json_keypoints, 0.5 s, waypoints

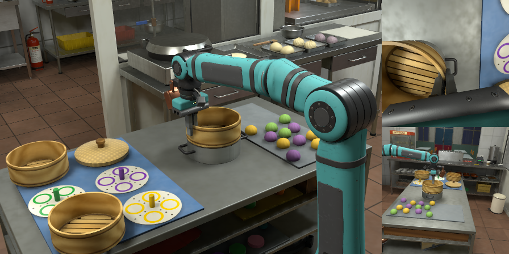R 664 3 108, 0 0 -100, 0 100 0, 5. Base. Camera -434 774 736, 75 -52 -42, -59 -81 -4
{"arm": {"points": [664.3, 2.9, 227.8, 664.3, -10.0, 107.8, 664.3, 15.0, 107.7]}, "base": [0.0, 0.0, 0.000]}

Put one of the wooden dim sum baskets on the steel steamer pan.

{"arm": {"points": [664.3, 3.1, 223.2, 664.3, -7.7, 103.3, 664.3, 12.3, 103.1]}}
